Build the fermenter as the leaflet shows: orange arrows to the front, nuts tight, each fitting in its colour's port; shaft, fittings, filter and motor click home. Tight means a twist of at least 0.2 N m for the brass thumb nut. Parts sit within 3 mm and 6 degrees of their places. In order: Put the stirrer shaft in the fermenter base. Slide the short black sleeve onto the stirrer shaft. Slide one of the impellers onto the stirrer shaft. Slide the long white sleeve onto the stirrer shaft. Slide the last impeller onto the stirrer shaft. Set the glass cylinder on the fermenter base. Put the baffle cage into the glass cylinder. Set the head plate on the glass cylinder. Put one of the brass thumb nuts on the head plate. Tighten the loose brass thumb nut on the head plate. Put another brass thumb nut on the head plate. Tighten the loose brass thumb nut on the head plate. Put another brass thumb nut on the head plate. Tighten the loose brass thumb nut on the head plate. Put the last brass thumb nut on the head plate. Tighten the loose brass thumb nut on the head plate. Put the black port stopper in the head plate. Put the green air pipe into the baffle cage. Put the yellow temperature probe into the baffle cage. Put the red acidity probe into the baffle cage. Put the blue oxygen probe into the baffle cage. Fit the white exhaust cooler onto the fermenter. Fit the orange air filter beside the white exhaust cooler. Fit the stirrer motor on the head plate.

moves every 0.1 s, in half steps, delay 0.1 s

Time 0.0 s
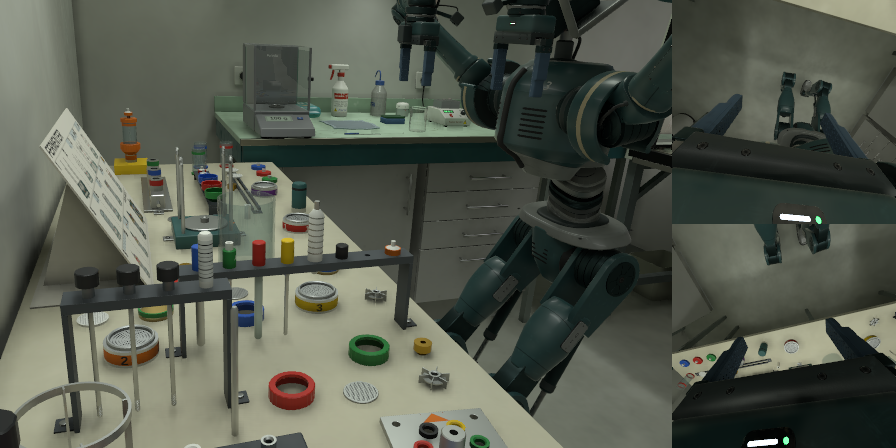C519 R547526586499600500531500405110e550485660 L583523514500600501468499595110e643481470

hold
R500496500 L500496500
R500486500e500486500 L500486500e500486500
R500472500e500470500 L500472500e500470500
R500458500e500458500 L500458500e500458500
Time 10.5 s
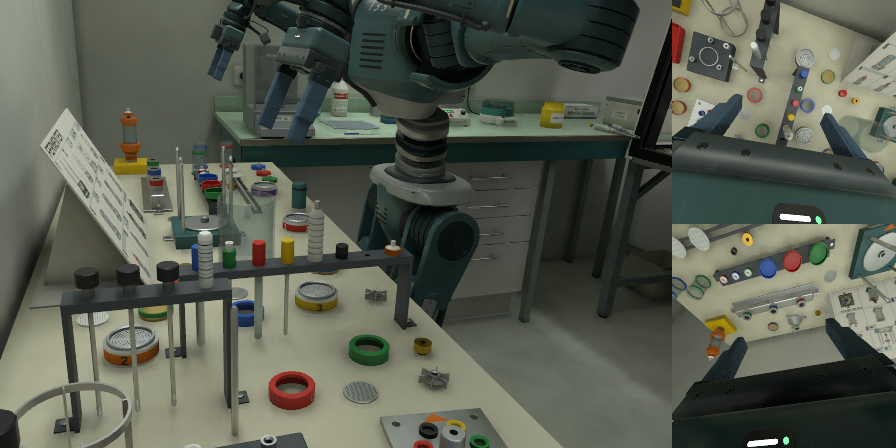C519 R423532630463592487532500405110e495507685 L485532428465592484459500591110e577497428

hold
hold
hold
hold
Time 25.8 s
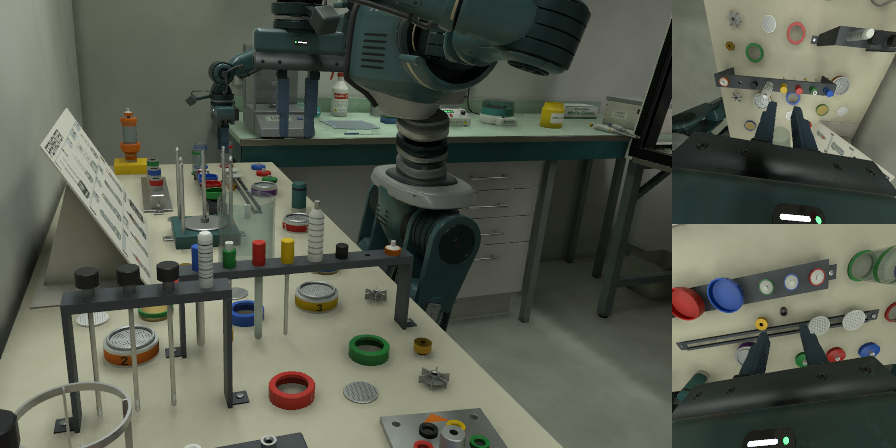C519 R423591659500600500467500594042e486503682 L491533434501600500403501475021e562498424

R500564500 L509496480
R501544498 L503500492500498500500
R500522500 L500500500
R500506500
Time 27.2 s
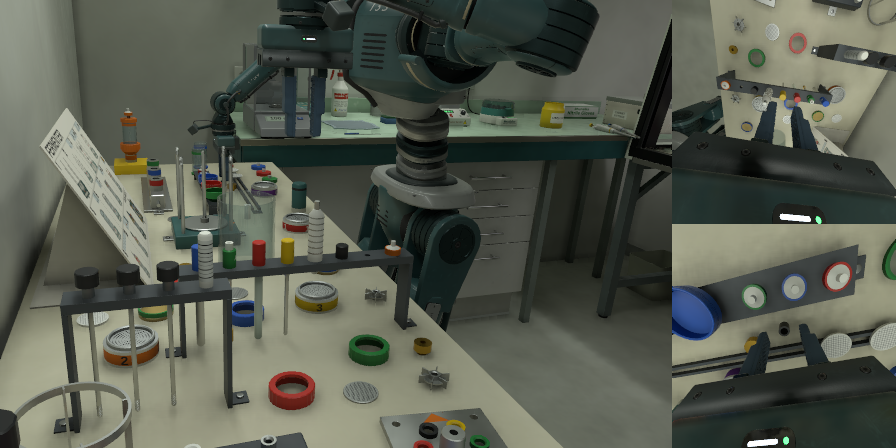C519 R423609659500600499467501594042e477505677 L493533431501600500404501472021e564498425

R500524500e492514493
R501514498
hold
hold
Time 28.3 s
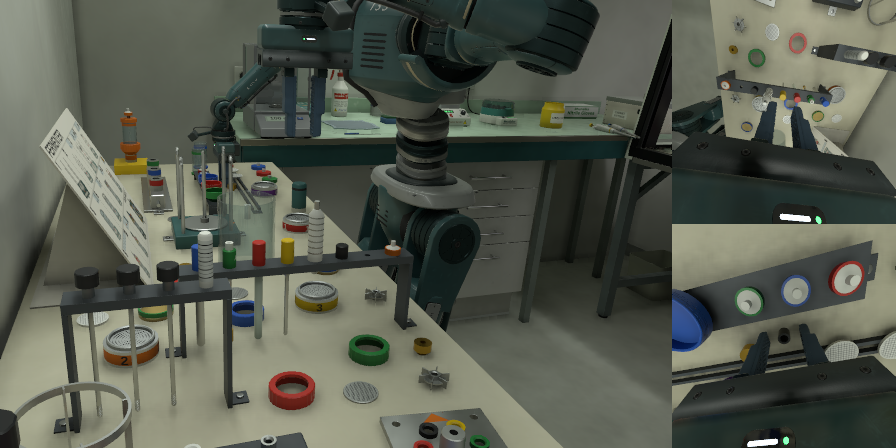C519 R423612659500600499467501594042e476506676 L493533431501600500404501472021e564498425

hold
hold
R500500500500500500496
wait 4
R500500500500500500496
hold
R500500500500500500496
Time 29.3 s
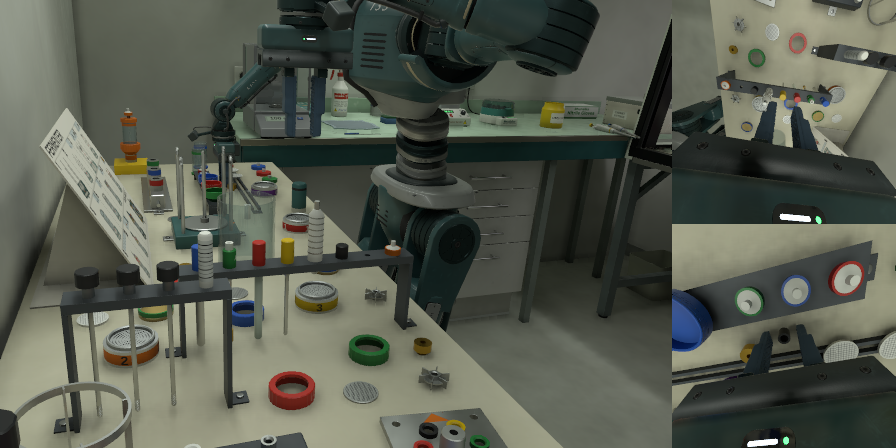C519 R423612659500600499467501594035e476506676 L493533431501600500404501472021e564498425

hold
R500500500500500500496
hold
R500500500500500500496
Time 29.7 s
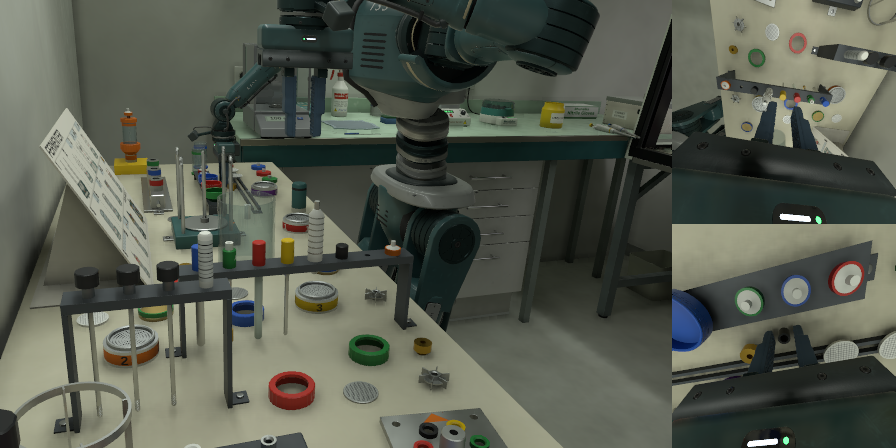C519 R423612659500600499467501594027e476506676 L493533431501600500404501472021e564498425

hold
R500500500500500500496
hold
R500500500500500500496
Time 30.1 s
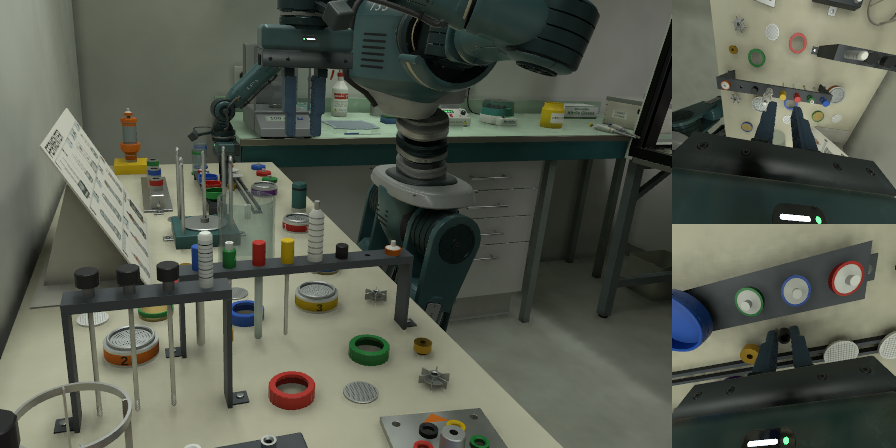C519 R423612659500600499467501594019e476506676 L493533431501600500404501472021e564498425

hold
R500500500500500500496
hold
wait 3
R498474499
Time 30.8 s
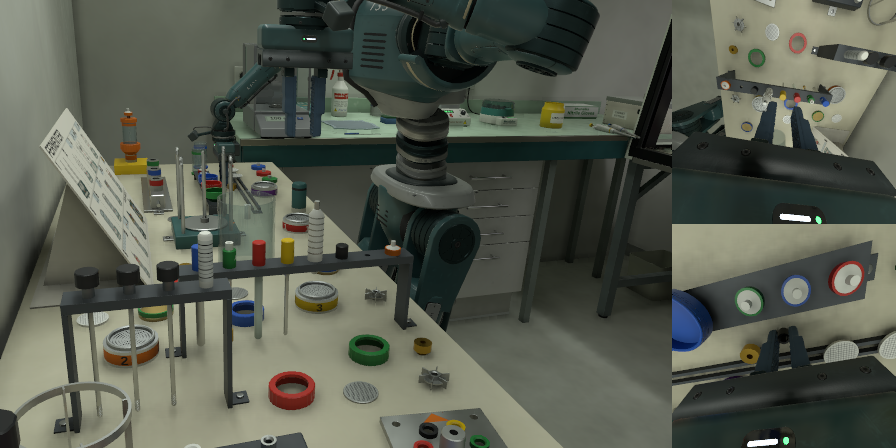C519 R423612659500600499467501594015e476506676 L493533431501600500404501472021e564498425

R499448497
R500442494501498498500
R502450484501494498500
R503456456500482500500
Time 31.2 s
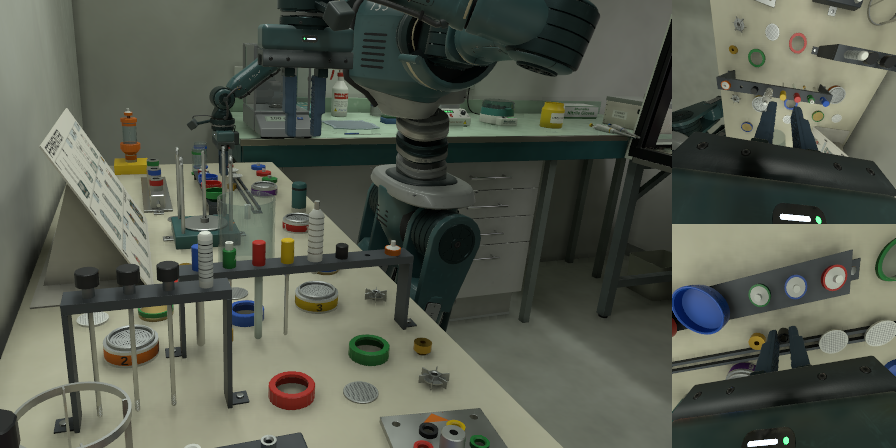C519 R423601657500600500465500594015e481504679 L493533431501600500404501472021e564498425

R505460427500470500500
R508460409500464500500
R508458403500460500500
R509458401499460497500
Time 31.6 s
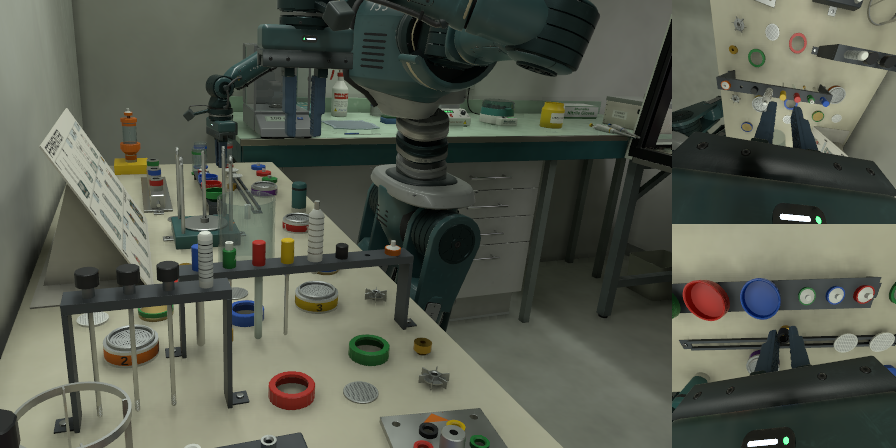C519 R424592640500600500443500582015e479503678 L493533431501600500404501472021e564498425

R509458401499460497500
R509456399498460499500
R509456399500458500500e452488469
R509456401500458500500e445484463
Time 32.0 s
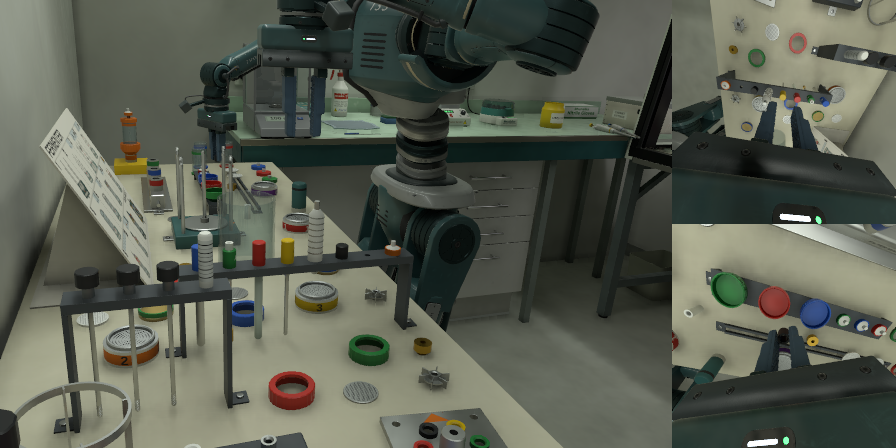C519 R426583619500600500421500562015e470502673 L493533431501600500404501472021e564498425

R509458401500460500500
R509458401498460499500
R509456401498460499500
R509456401498460499500
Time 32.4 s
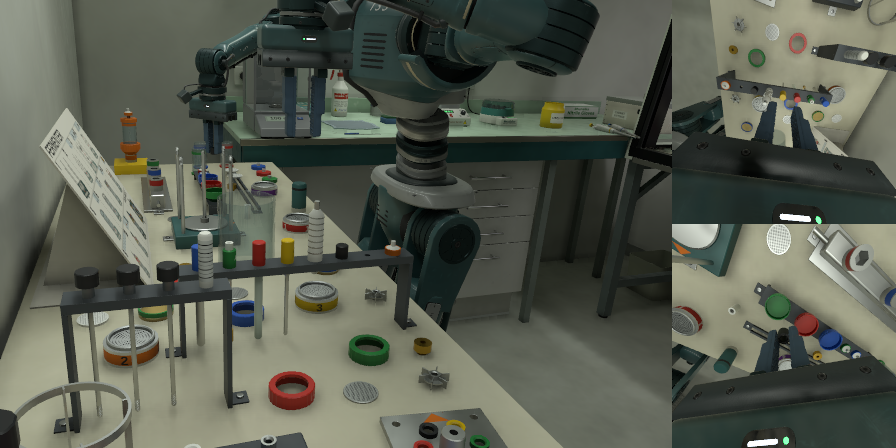C519 R428573598500600500407500535015e459499663 L493533431501600500404501472021e564498425

R509458401500460500500
R509458401500460500500e448476428
R509456401500460500500e452474423
R509456401498460499500e458476418
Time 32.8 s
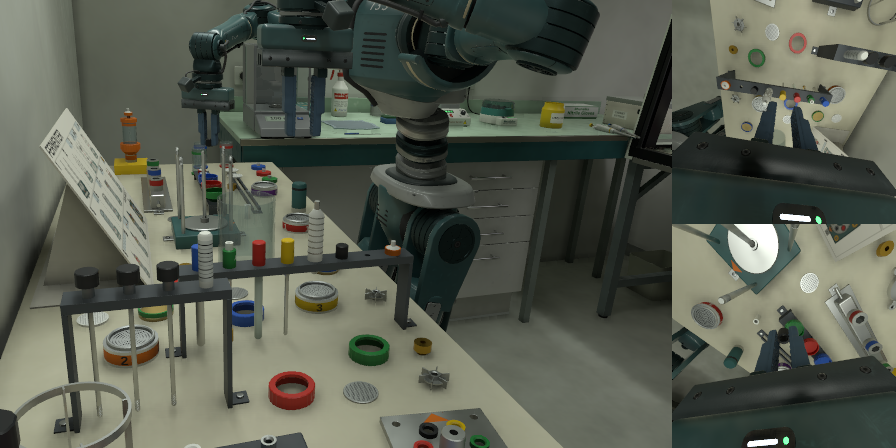C519 R430564577500600501400500506015e448495648 L493533431501600500404501472021e564497425

R509458401498460499500
R507458405500460500500
R507460411500464500500
R506468426498470499500
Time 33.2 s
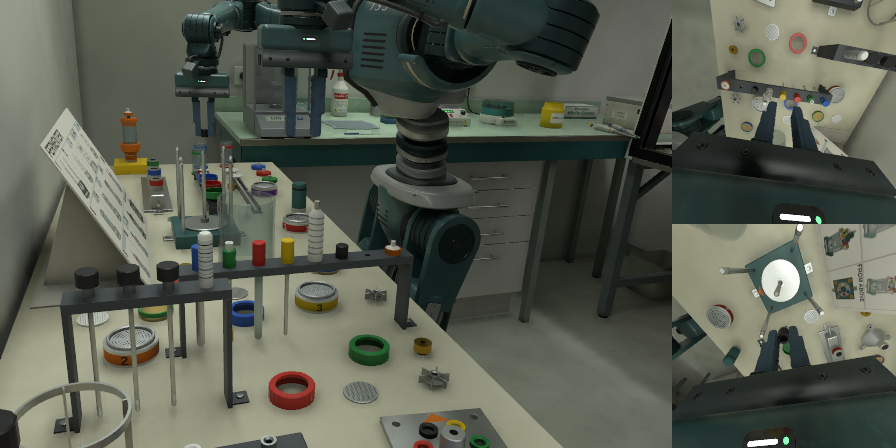C519 R432555557500600501402500478015e441491630 L493533431501600500404501472021e564498425

R506482443498476499500
R503506463500484500500
R501528479500492500500
R501540492
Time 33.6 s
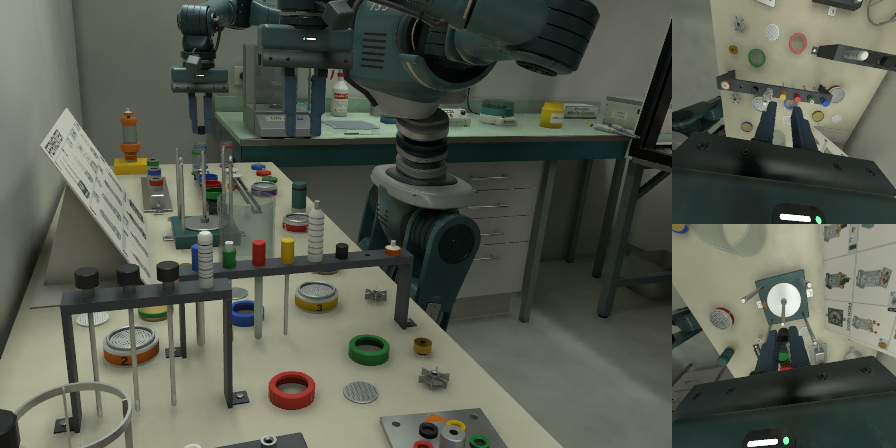C519 R433555548501600501406501466015e439492621 L493533431501600500404501472021e564498425

R501536498
R499522502
R499508502
hold
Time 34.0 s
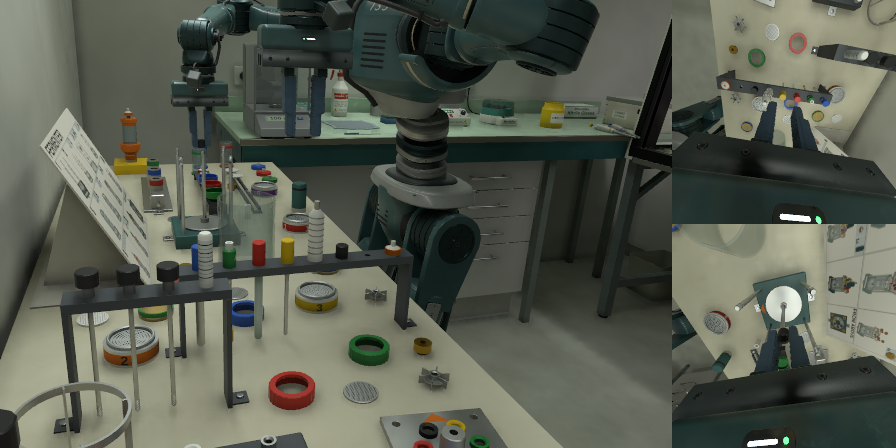C519 R432561547501600500406501465015e439494621 L493533431501600500404501472021e564498425

hold
hold
R502508507497500501500
R504518512
R503524510497500501500
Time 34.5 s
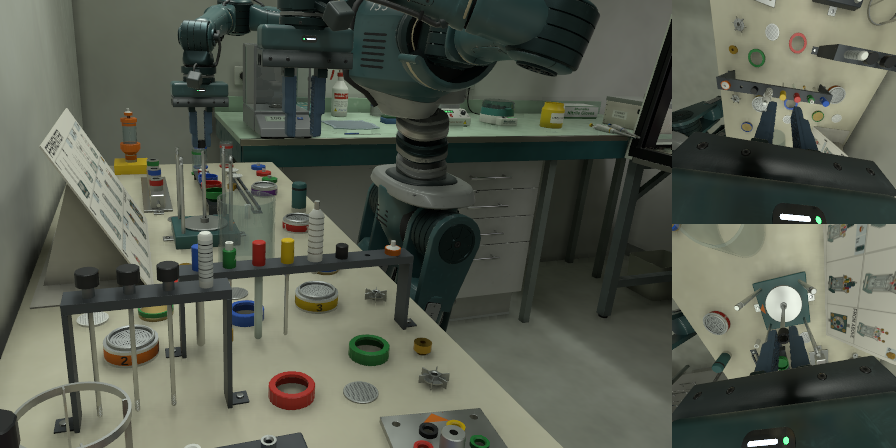C519 R433562548500600500406500466015e439495623 L493533431501600500404501472021e564498425

R500524504
R500516500
hold
hold
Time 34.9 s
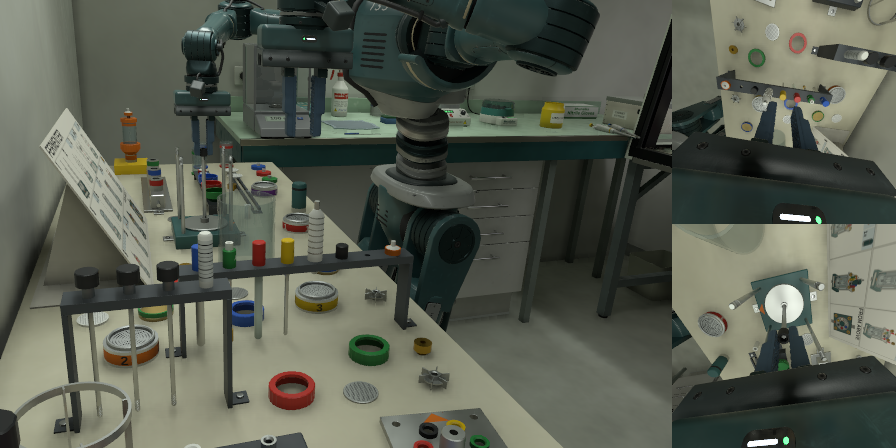C519 R433566549500600499406499465015e439497623 L493533431501600500404501472021e564498425

hold
R500516500494500498508e502502507
R501530498485500494500 Le499498502
R501528496470500489500
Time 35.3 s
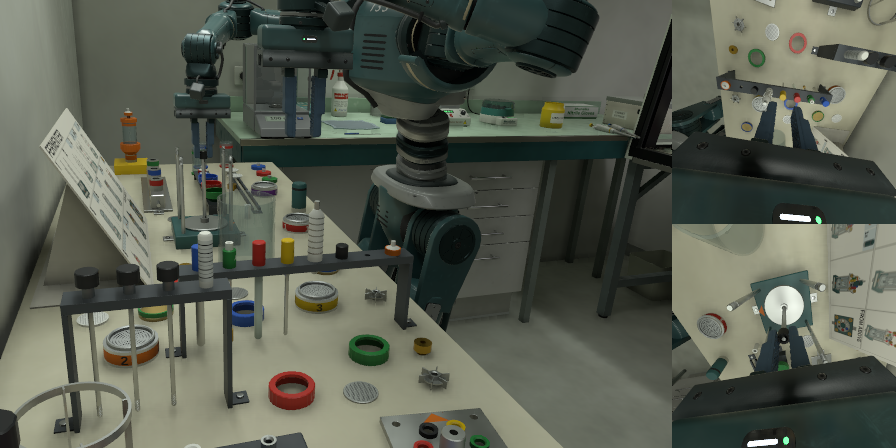C519 R433569549501600494406499466015e439498625 L493533431501600500404501472021e564498425

R504518495456500482500
R504514495448500479500
R504512495446500480508
R505512493446500480500
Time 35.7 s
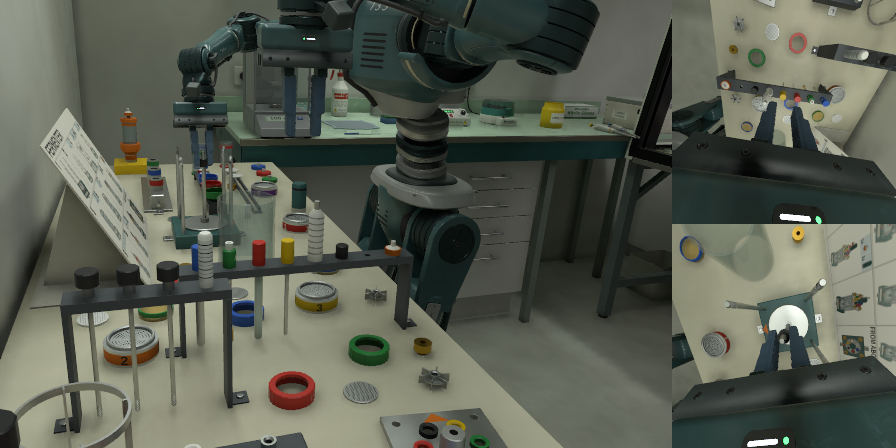C519 R433572548514591460406500465015e444507641 L493533431501600500404501472021e564498425

R502512494447500481500
R502512494447500481500
R501512496447500481500
R501512496447500481500
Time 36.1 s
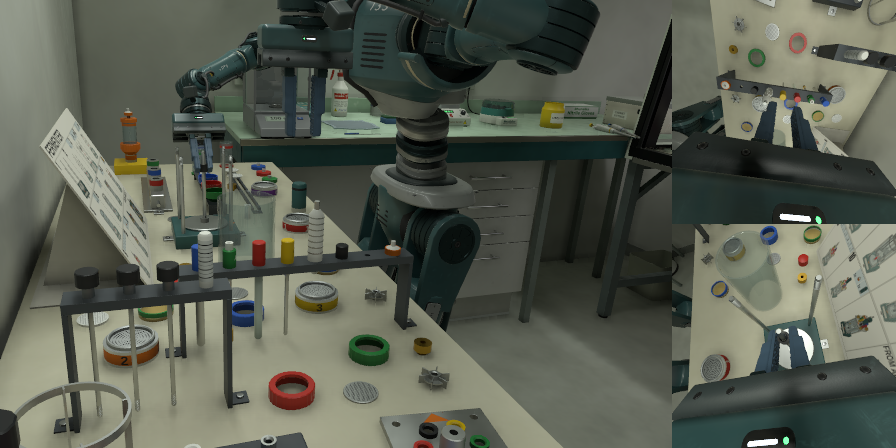C519 R434574547526566430406500465015e452519651 L493533431501600500404501472021e564498425

R501516498451500482500
R500530500464500487500
R500546500477500492500
R501558498
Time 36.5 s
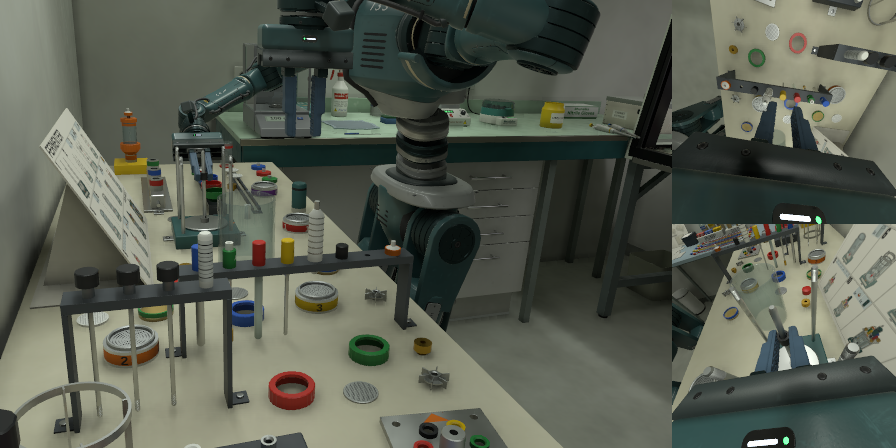C519 R433580547531542415406500465015e458532651 L493533431501600500404501472021e564498425

R503562499
R503562499
R503560499
R503552499
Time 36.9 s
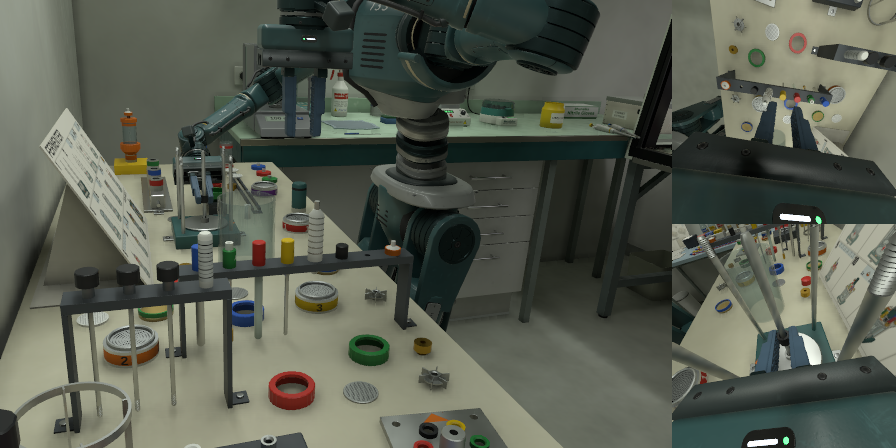C519 R434593547531541414406500465015e459539647 L493533431501600500404501472021e564498425

R502540501
R502522501
hold
hold
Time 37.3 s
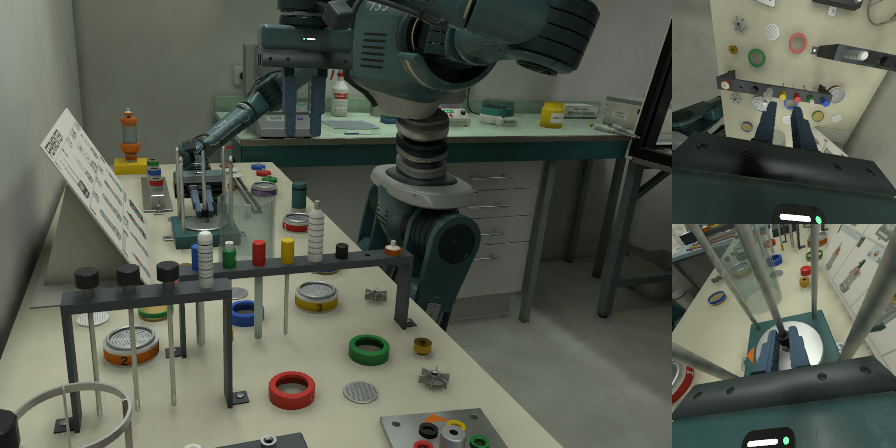C519 R433598547531541414406499466015e460542645 L493533431501600500404501472021e564498425

R502502501500500500511
R502500501
hold
R498492499
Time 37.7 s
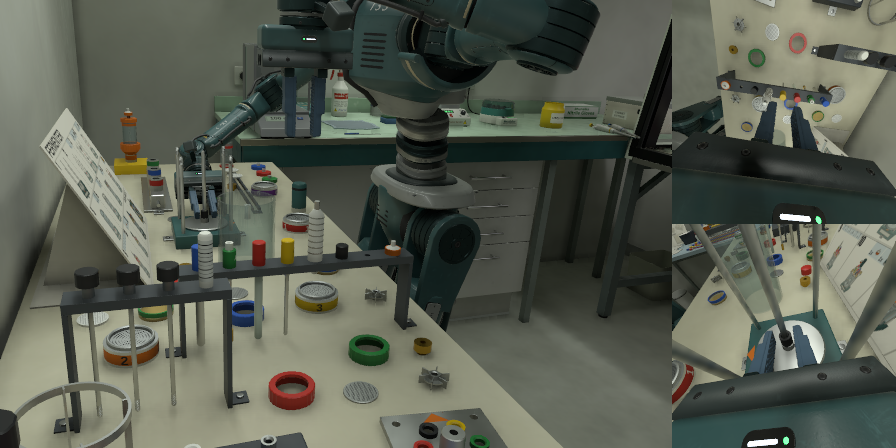C519 R434598547531540414406499466026e460542645 L493533431501600500404501472021e564498425

R498474499e491480507
R498448499
R498424499
R498410499
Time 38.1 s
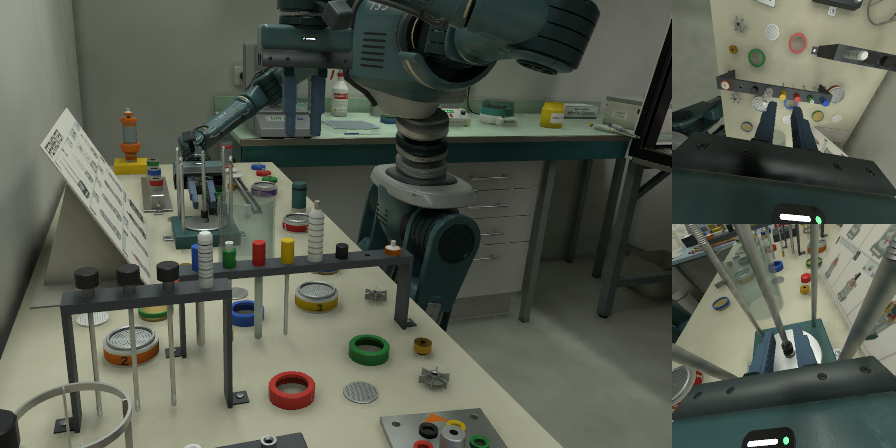C519 R434589547531541414406499466026e459537649 L493533431501600500404501472021e564497425

R498402499
R500400500
R500402500
R498406499
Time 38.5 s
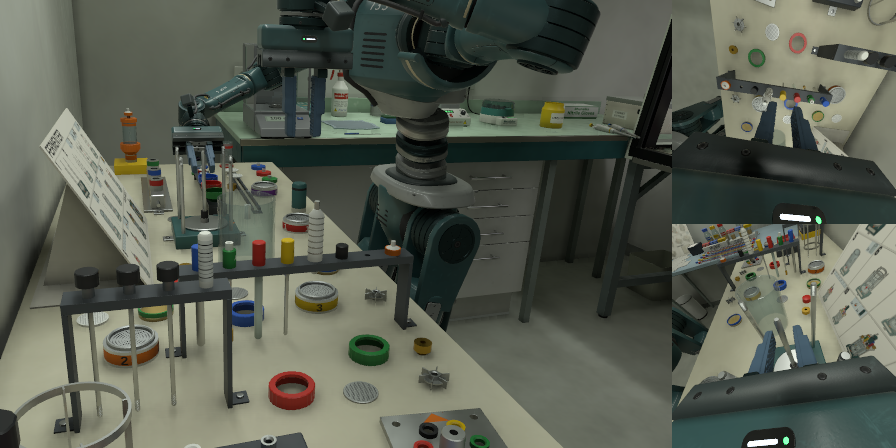C519 R434568547531541414406499466026e457527654 L493533431501600500404501472021e564497425

R498418499
R500432500
R500450500
R500464500e496480505
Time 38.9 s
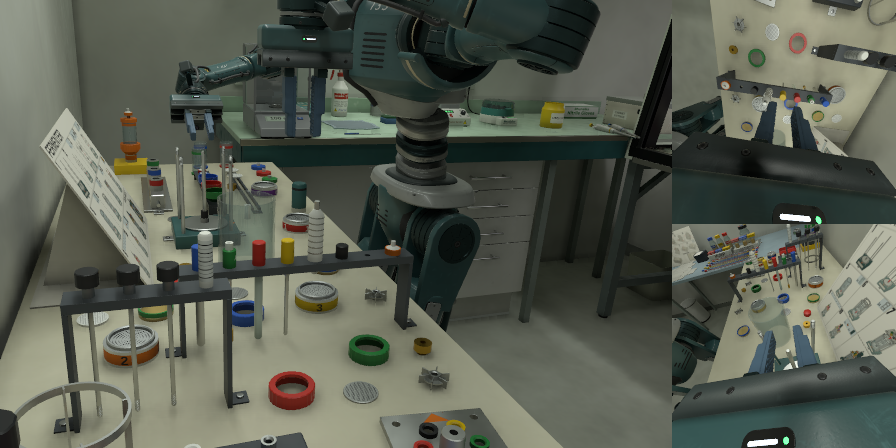C519 R433553547531541414406499466026e457521657 L493533431501600500404501472021e564497425

R500480500
hold
hold
hold
B499504504
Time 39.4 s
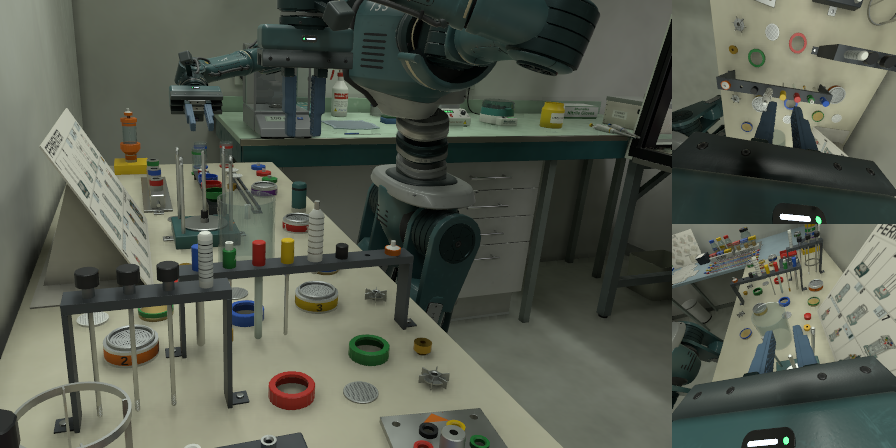C519 R434550547531541414406499465026e456519657 L493533431501600500404501472021e564498425

B497511510
B496520517
B494526522
B493530527
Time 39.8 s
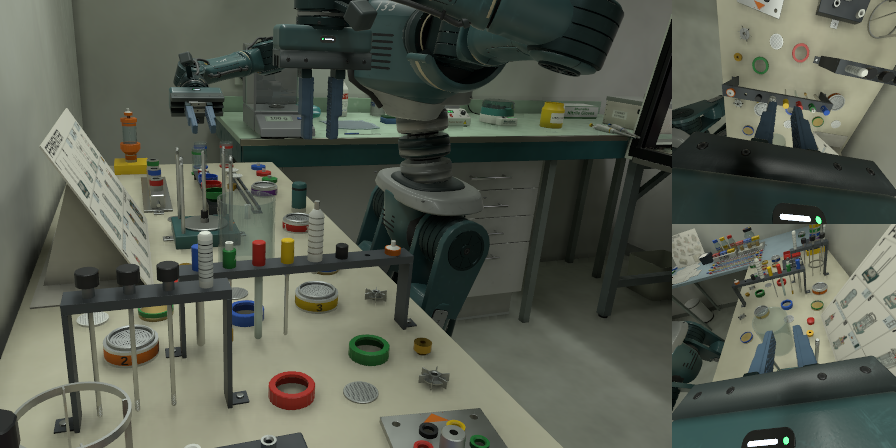C519 R438550536535541416408499461026e456519647 L502533423501600500405501468021e574498419

B493532529
B493532528
B494529526
B495525522
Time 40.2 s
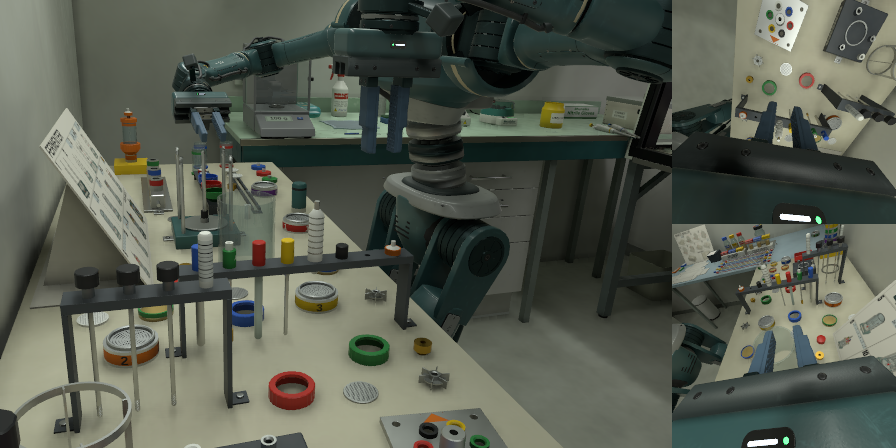C519 R448550516542541419411499454026e456519628 L521533408500600500408501460021e592498411

B496518516
B498510509
B499504504
B500506506
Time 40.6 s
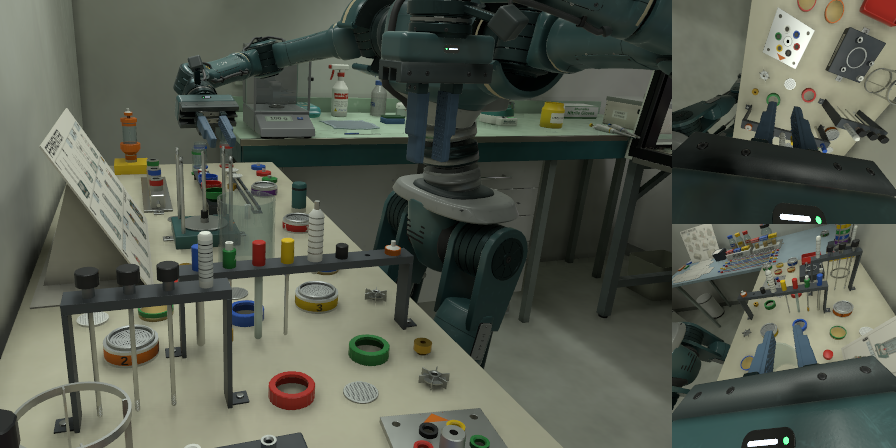C519 R452550508545541420413499451026e457519620 L529533402500600500410501457021e600498407

B500514512
B500522519
B500528524
B499532527
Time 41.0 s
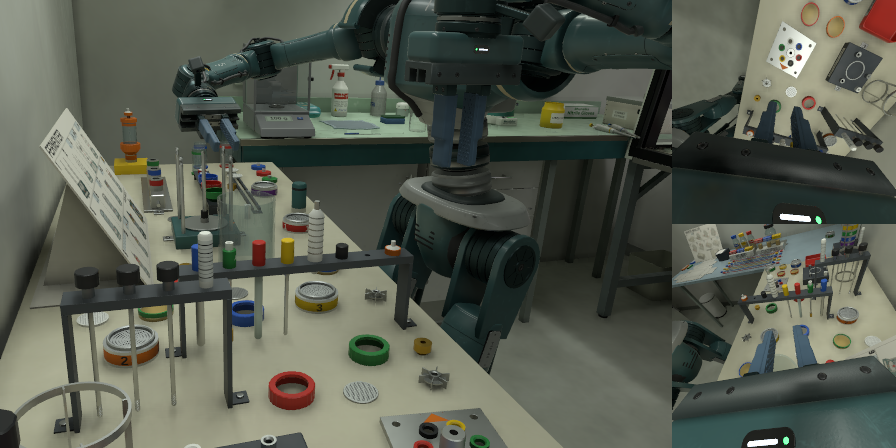C519 R457550495548541423415499447026e457519608 L539533394501600500412501453021e610498403

B499533528
B499531527
B500527524
B500522519
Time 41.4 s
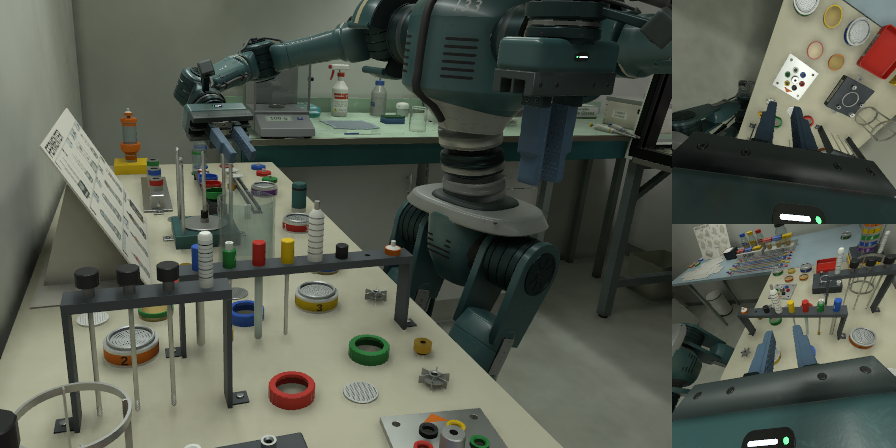C519 R468550476554541427420499440026e458519588 L557533381500600500416501446021e627498395

B500515513
B500507506
hold
hold
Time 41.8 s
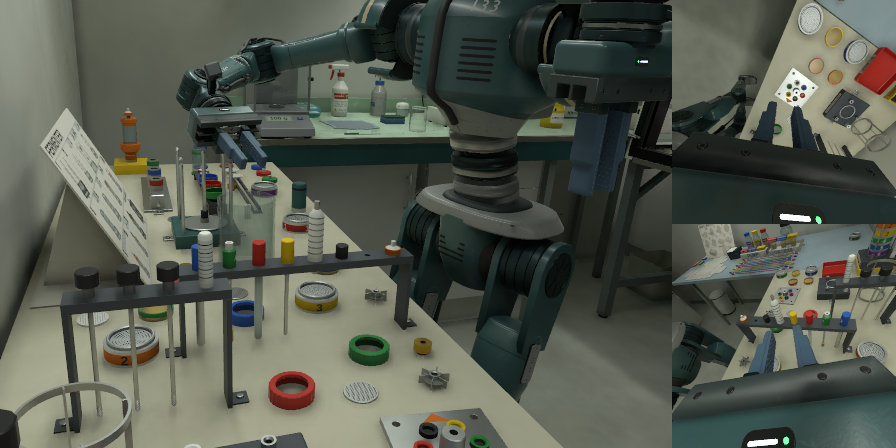C519 R471550470556541428421499438026e459519582 L563533378500600501417501444021e633498393

hold
hold
hold
hold
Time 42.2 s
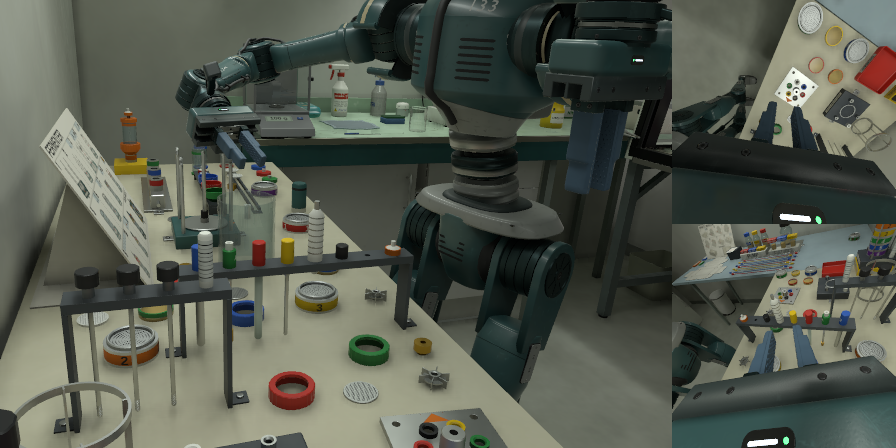C519 R471550470556541428421499438026e459519582 L563533378501600500417501444021e632498394

hold
E495502
E474510
E442522
E409534
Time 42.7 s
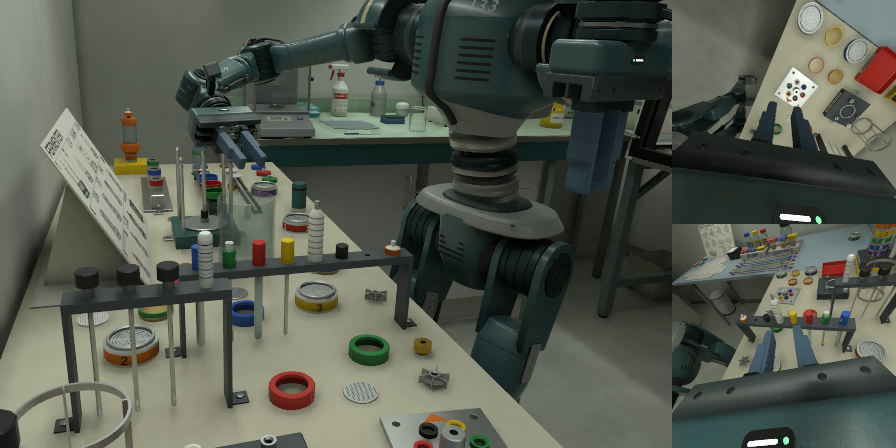C519 R471550470556541428421499438026e459519582 L563533378501600500417501444021e632498394

E390541
E390541
E410533
E444521
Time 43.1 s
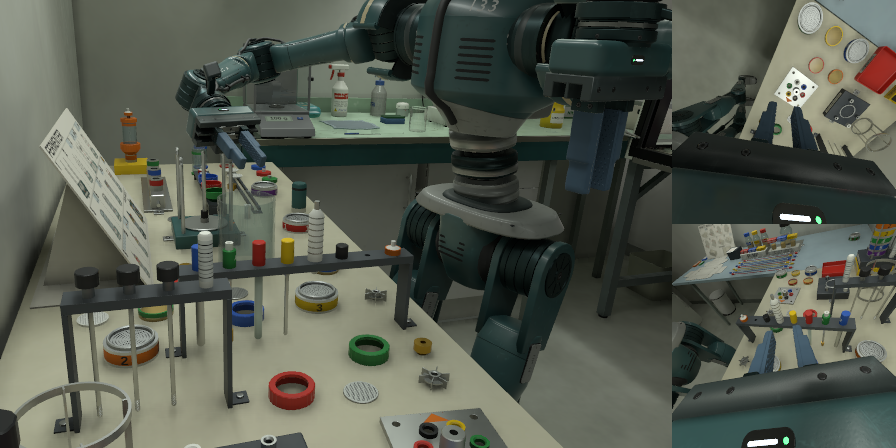C519 R471550470556541428421499438026e459519582 L563533378501600500417501444021e632498394

hold
hold
hold
hold
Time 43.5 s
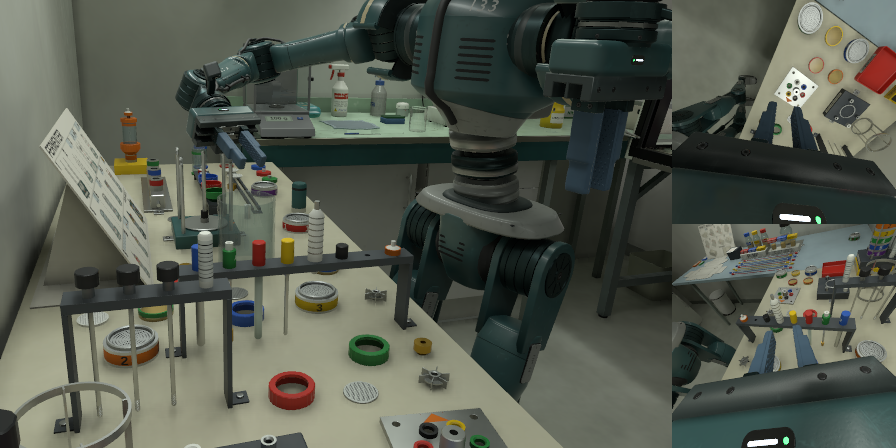C519 R471550470556541428421499438026e459519582 L563533378501600500417501444021e632498394

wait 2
R516512505506486506540
R534526509514472512500
R550540512517458519500
R559548516519450523500
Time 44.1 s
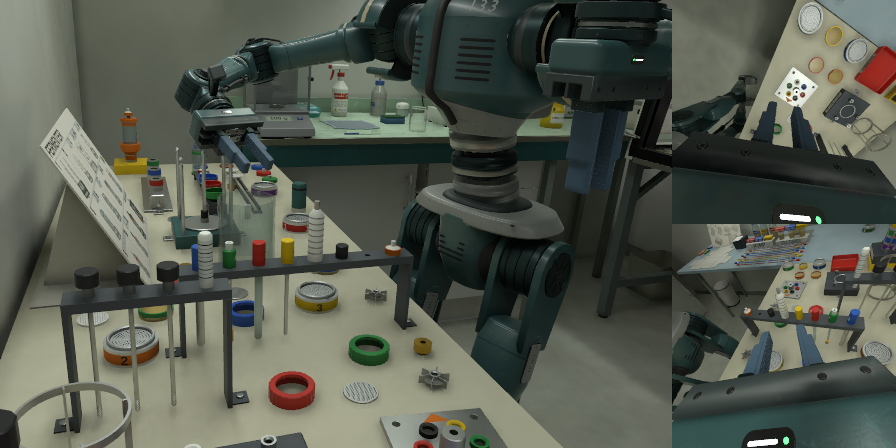C519 R475554472562548439430499428044e457519576 L563533378501600500417501444021e632498394

R563550520519446527500
R561550520517444531500
R559550520513444532500
R555550518511446532500
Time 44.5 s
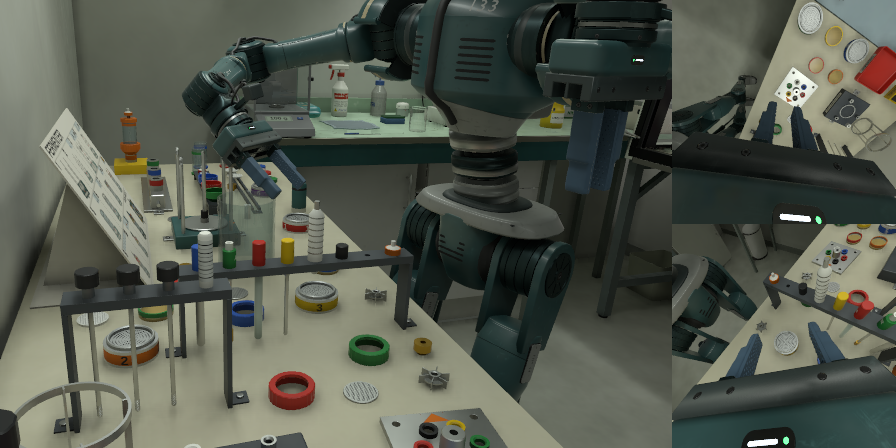C519 R488565475568568473464499407066e454519563 L563533378501600500417501444021e632498394

R555550518507446532500e494490432
R553548516503444534500
R551548516501446534500
R552548514497446534500
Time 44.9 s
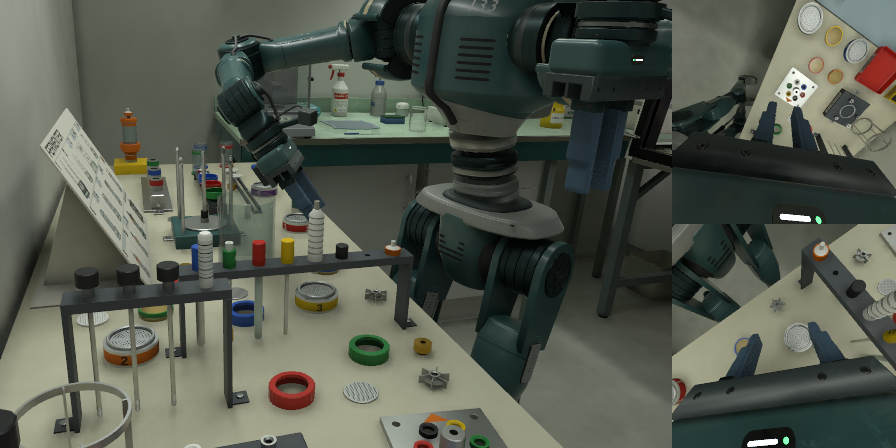C519 R500576479554584501504499400066e454518549 L563533378501600500417501444021e632498394

R552546512493446534500
R550546510489446532500
R550546510487446530500
R550546508485446530500
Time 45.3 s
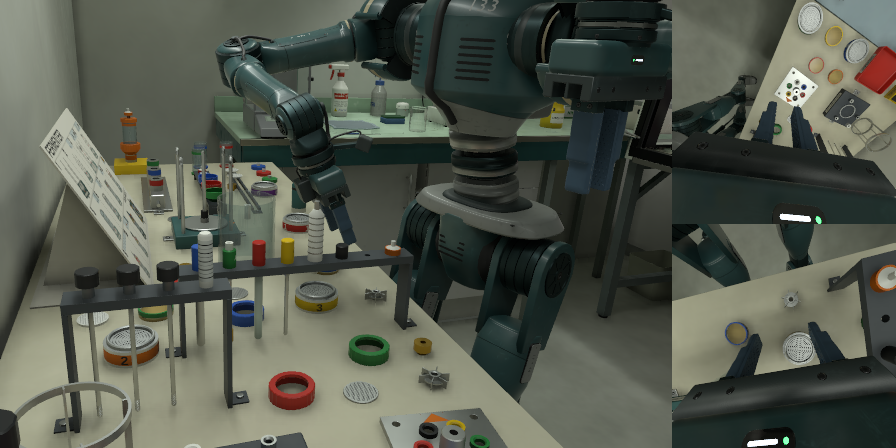C519 R510586481529595513542499409066e456519535 L563533378501600500417501444021e632498394

R550544504481446527500
R548540502479450523500
R540534501481458517500
R532530501484468513500
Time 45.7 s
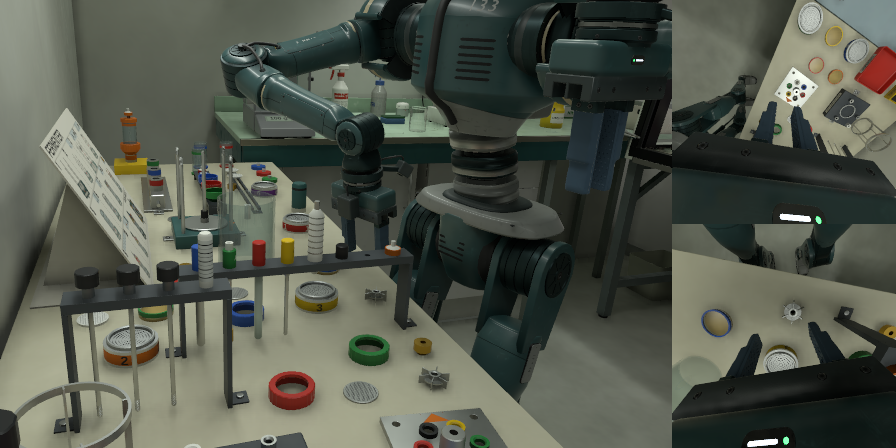C519 R520595482506600507573500432066e462521523 L563533378501600500417501444021e632498394

R522528501490478508500
R512524502494488504500
R504516500
hold
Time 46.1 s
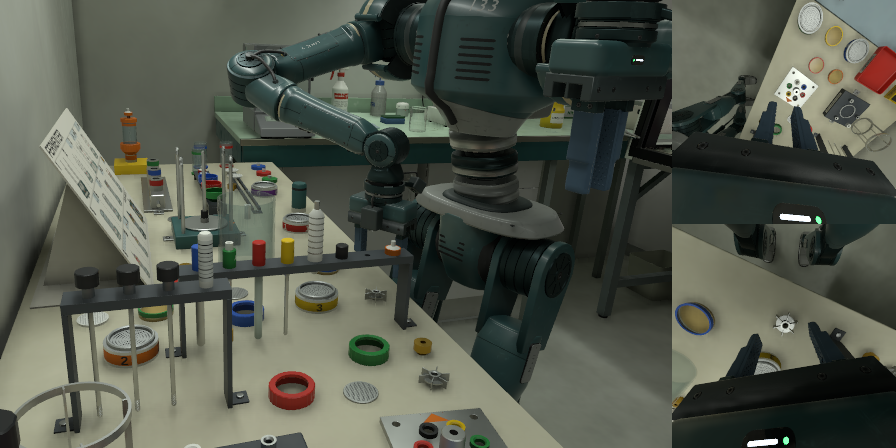C519 R524600482500600500582500443066e464524520 L563533378501600500417501444021e632498394

R500500500500500500500
hold
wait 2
R496516494
R494532490500500502500
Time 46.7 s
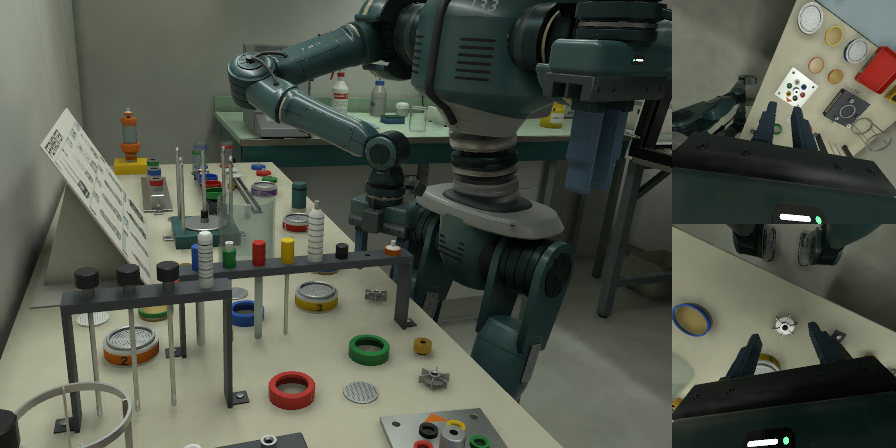C519 R524601482500600500582500443066e464525520 L563533378501600500417501444021e632498394

R496540494
R500538498
R500532498
R500526500
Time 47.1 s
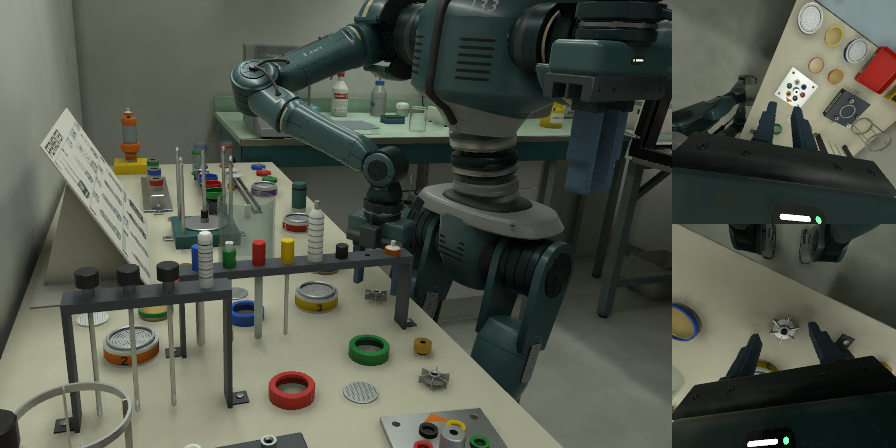C519 R524609481499600500582501443066e466529520 L563533378501600500417501444021e632498394

R500514500
hold
hold
R500500500
hold
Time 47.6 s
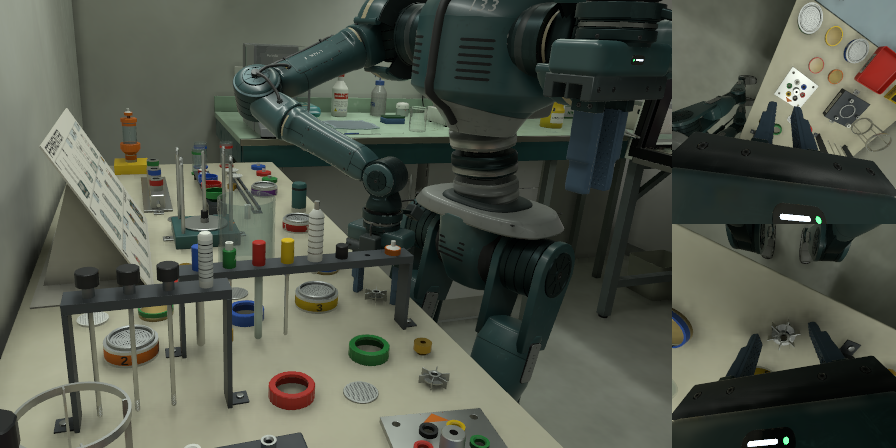C519 R524612481499600500582500443066e466530520 L563533378501600500417501444021e632498394

hold
R500500500500502500460
R500500500500502500460
R500500500500500500460
R500500500500500500460
R500500500500500500460
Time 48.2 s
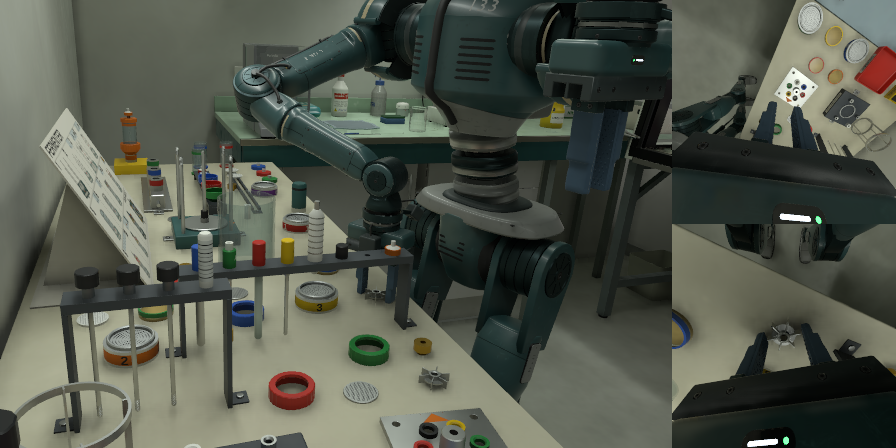C519 R524612481499600500582500442044e466530520 L563533378501600500417501444021e632498394

R500500500500500500490
R500500500500500500490
R500500500500500500490
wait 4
R500468500
R498434500
R492410504500504500500
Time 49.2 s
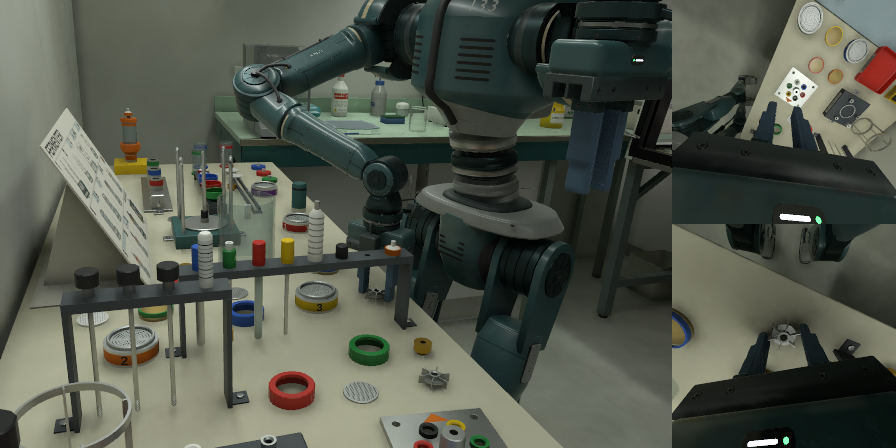C519 R524607481499600500582500442043e465526520 L563533378501600500417501444021e632498394

R484402511500510500500
R461408529500526500500
R440424544502540500500
R426444557502552498500
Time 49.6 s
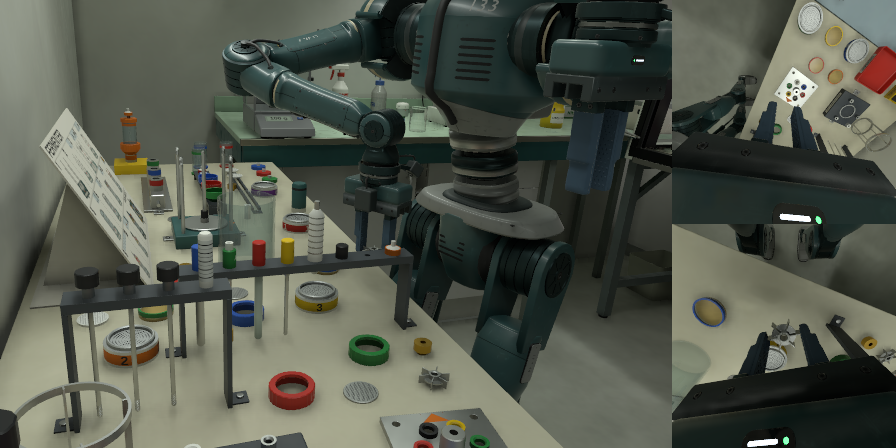C519 R518588485499600499573500432043e457515529 L563533378500600500417501444021e632498394

R418458561502556500500
R414464563502558500500
R414466565502560500500
R414466565500560500500e501464636
